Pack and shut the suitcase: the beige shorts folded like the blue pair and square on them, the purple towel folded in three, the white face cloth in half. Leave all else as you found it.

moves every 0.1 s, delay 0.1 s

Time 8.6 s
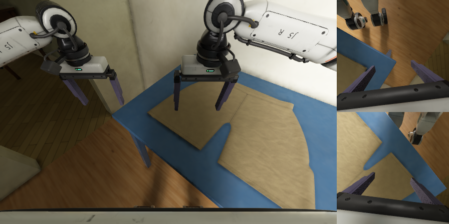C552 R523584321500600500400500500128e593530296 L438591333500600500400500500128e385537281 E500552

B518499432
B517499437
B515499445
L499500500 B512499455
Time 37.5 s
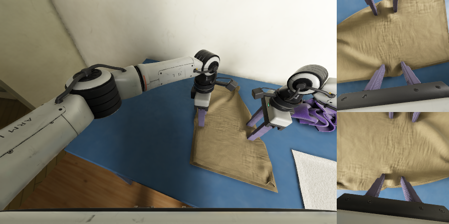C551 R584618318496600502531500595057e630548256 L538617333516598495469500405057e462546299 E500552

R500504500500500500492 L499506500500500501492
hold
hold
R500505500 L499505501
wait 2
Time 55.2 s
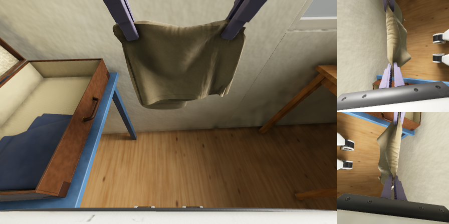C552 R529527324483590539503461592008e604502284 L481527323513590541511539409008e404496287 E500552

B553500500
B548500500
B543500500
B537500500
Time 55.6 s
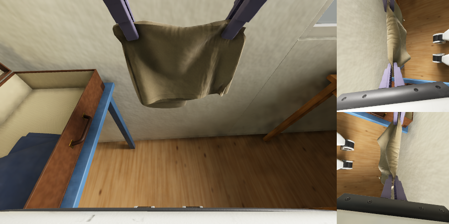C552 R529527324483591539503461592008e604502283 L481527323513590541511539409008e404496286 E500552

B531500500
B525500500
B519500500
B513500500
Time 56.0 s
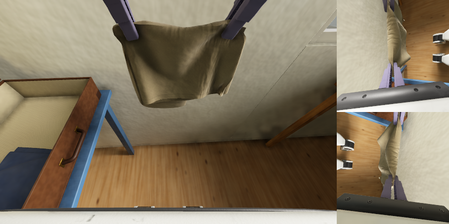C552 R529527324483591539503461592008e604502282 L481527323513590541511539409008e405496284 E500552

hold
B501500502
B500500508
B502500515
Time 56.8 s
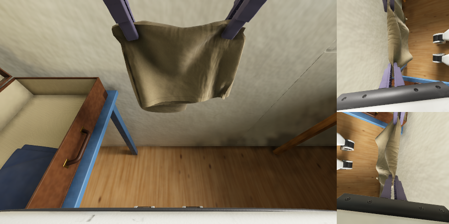C552 R529527324483590539503461592008e603502283 L481527323513590541511540409008e403496282 E500552

L499500500 B504500550
B505500555
B505500560
B505501565
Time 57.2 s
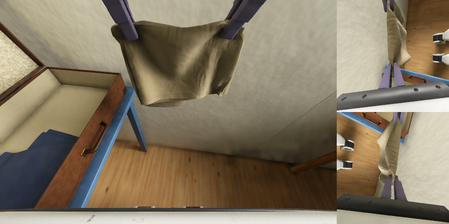C552 R529527324483590539503461592008e602502284 L480527323513590541511540409008e402497281 E500552

R499499499 B505501569
B505500573
R499500500501499500500 L499499500500499500500 B505500576
L500499499 B506500578
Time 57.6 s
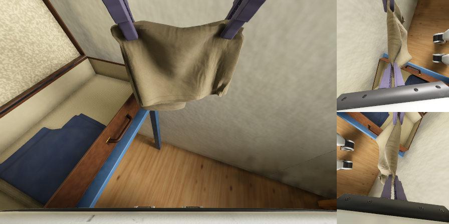C552 R529527324483590539503461592008e602502285 L480527323513590541511539409008e402497281 E500552

B506501580
R500499500 B506501581
B506500581
B506500581
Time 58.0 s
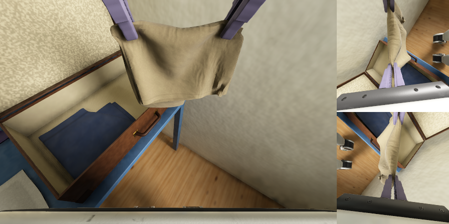C552 R529527325483590540502460592008e602502285 L480527322513590541512539409008e402496281 E500552

B506501580
B506501578
L499500500 B506500576
B505500573
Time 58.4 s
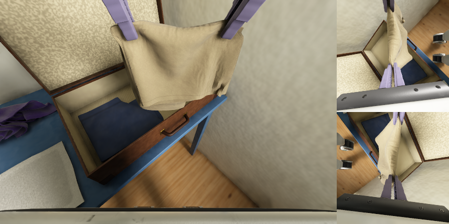C552 R529527325483590540502460592008e602502284 L480527322513590541512539409008e402496281 E500552

B505500570
B505500566
B505500561
B504501555
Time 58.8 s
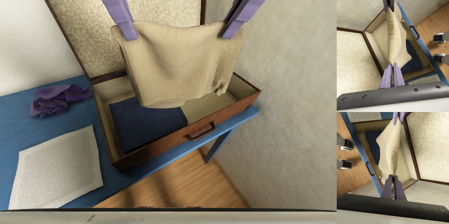C552 R529527325483590540502460592008e603502284 L480527322513590541512539409008e403497281 E500552

R501500499 B504501550
B503500544
L501499500 B503500538
B502500531
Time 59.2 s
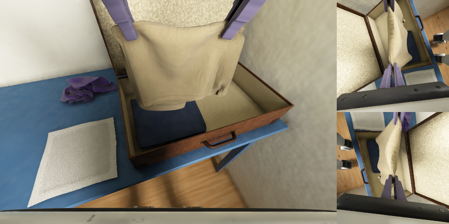C552 R529527324483590540502460592008e603502283 L480527322513590541512539409008e403496282 E500552

R501499500 B502500524
B501500516
L501500500 B501500509
hold
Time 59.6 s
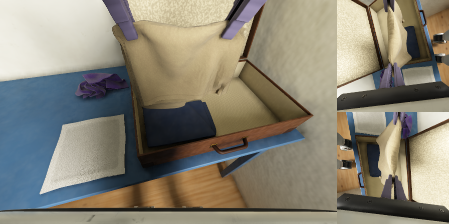C552 R529527324483590540502460592008e604502281 L481527323513590541512539409008e404496283 E500552

hold
hold
hold
hold
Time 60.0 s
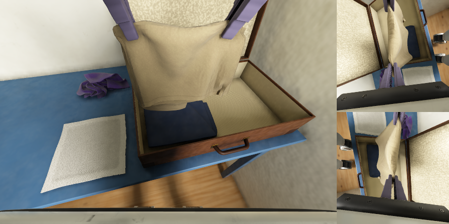C552 R529527324483590540502460592008e604502281 L481527323512590541512539409008e405496284 E500552

hold
hold
hold
hold
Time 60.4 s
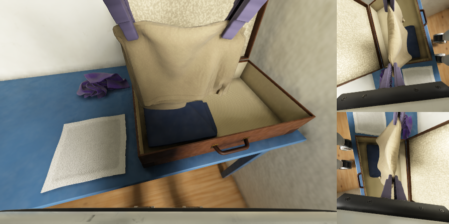C552 R529527324483590540502460592008e604502281 L481527323512590541512539409008e405496284 E500552

hold
hold
hold
hold
hold
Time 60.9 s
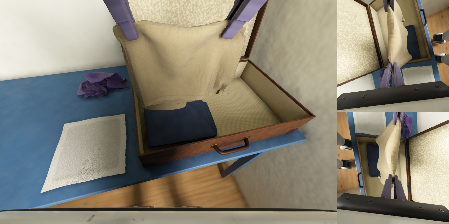C552 R529527324483590540502460592008e604502281 L481527323512590541512539409008e405496284 E500552

hold
R500500506500499499500 L500500504500499500500
R501500514501498499500 L501500509501498500500
R501500521501497499500 L502500514501497500500
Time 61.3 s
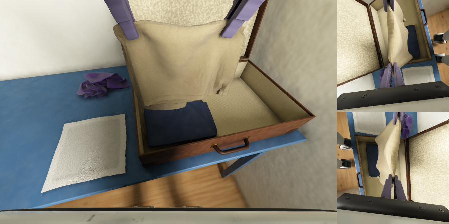C552 R529527327483590540501460592008e604503282 L481527324512590541513540409008e405496284 E500552

R501500524501497498500 L502500517501497500500
R501500526502497497500 L501500519501497500500
R500500527502496498500 L500500520501497500500
R499500527502496498500 L500500520502497501500
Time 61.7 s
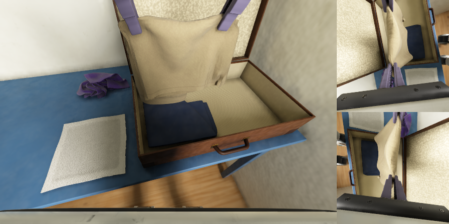C552 R530527339484590540495459591008e600503285 L481527333510590542517540410008e409497286 E500552

R500500527502497498500 L500500520502496501500
R498501526502496498500 L499500521501496500500
R497501526502496497500 L498500522501497500500
R496502526 L496501523502497500500
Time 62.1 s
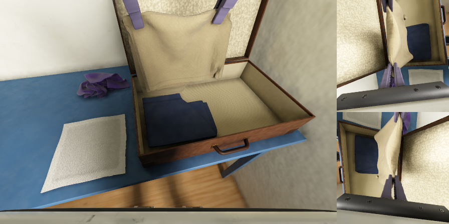C552 R529528351485590541488457590008e594504289 L481527342507590544522542412008e412497288 E500552

R495502526501499499500 L495503523
R496505525 L495505523
R496507524 L496507525
R495509524 L496509524
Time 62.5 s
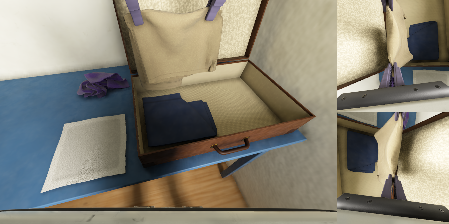C552 R527530362485590541487457589008e588505292 L479530353506589545523543413008e414499290 E500552

R495510523 L495510523
R496511522 L495511523
R496513521 L496512522
R496514521 L496514521
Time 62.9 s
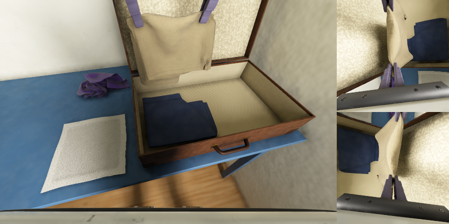C552 R525535372485590541487457589008e581507295 L477535363506589545523543412008e416503292 E500552

R496515521 L495515521
R496517518 L496517518
R498520514 L498520514
R499523508 L499523508
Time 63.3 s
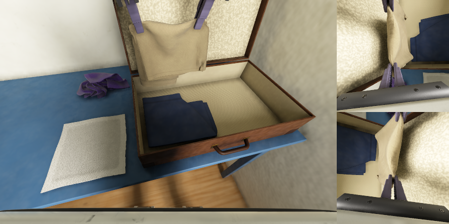C552 R523543380485590541487457589008e577511298 L475543371506589545523543412008e417508295 E500552

R500525503 L499525503
R500525499 L500526498
R501525495 L501525495
R502524490 L502523491
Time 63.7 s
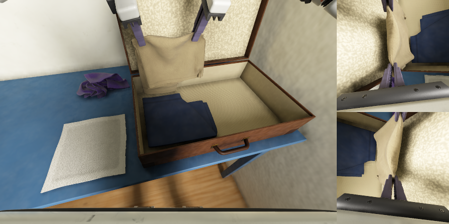C552 R523555380485590542487457589008e581517299 L475555371506589545523543413008e414513295 E500552

R503522487 L502522487
R503522486 L502522485
R503521485 L503522485
R503520486 L503520486
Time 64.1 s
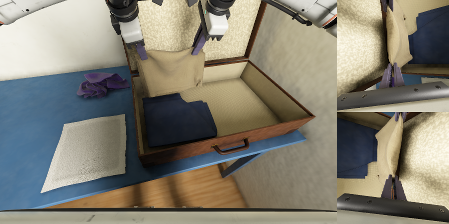C552 R524565374485590542487456589008e589522297 L476565365506589546523543413008e409517295 E500552

R503517487 L502517486e495504499
R502513489 L501512489e495501498
R501508493 L501507493
L501504497
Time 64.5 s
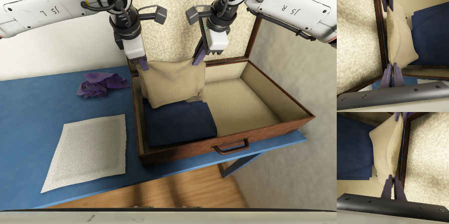C552 R525571370485590542487456589008e593524296 L477571360506589546523543413008e407519294 E500552

R500501499 L500502499499500500500
hold
L500499500
hold
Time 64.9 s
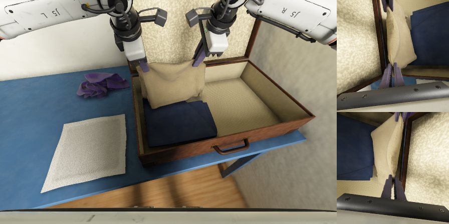C552 R525571369485590542487457589008e593525295 L477571360506589545523543412008e407519294 E500552

hold
hold
hold
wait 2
R501502496 L501502497
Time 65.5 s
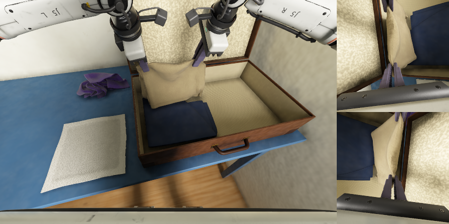C552 R525571369485590542487457589008e593525295 L477571360506589545523543412008e407519294 E500552

R502505492500499500500 L502505493
R503507488 L502507488501499500500
R503508485 L502508485
R503506483e511500494 L503507483
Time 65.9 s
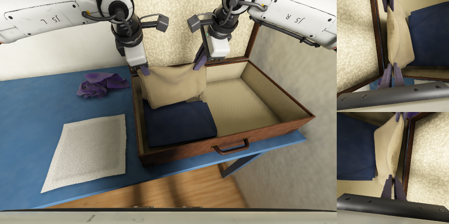C552 R526574364485590542486456589008e597526294 L478574356506589546524543413008e406520294 E500552

R503505482e510498494 L504505482
R504504482 L503504482
R504505482 L503505482
R503506483 L503506483
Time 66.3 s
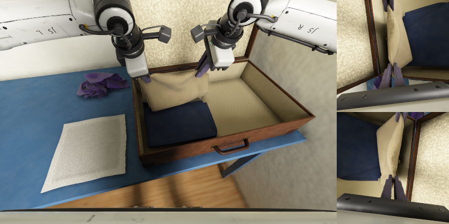C552 R528576356485590542486456589008e602526291 L480576348506589546524544413008e405520293 E500552

R503507483 L503507483499500501500
R503507484 L503506484
R503506486 L503506486
R502505490 L502505490
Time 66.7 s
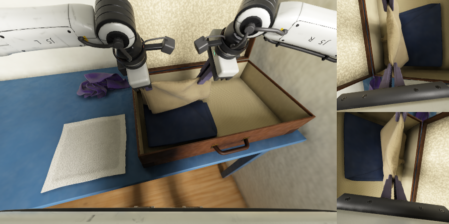C552 R529579349485590542486456589008e606528288 L481579341505589546523543413008e404521293 E500552

R501504493 L501504493
hold
hold
hold
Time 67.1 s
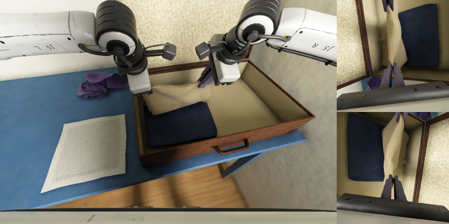C552 R530580348485590541486457589008e607528287 L482580339505589545523543413008e404521293 E500552

hold
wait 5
R501502495 L501502495
R502505490499500499500 L502505489
R503508486 L502508485499500499500
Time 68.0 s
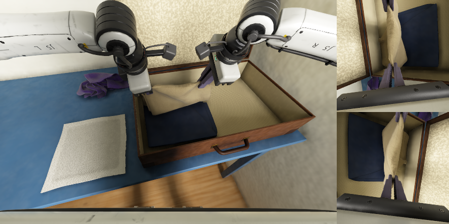C552 R530581346485590541486457589008e608528287 L482581337505589545523543413008e404521293 E500552

R504510483498500500500 L503510483498501499500
R504511482498500500500 L503511482
R503511482498500499500 L504512482498500500500
R504513482498500499500 L503513482497500500500
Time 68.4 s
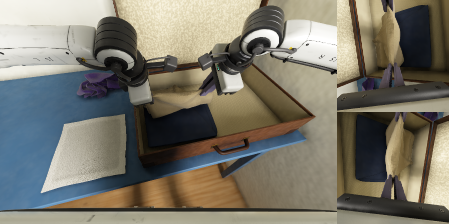C552 R531585339486591539486459590008e611530284 L483585330506590544523541412008e404524294 E500552

R504514482497500499500 L503513482
R503514483497500499500 L503513482498500499500e502504501
R503514483497499500500 L503514483497500499500e501503501
R503514484497499500500 L503515484496501500500
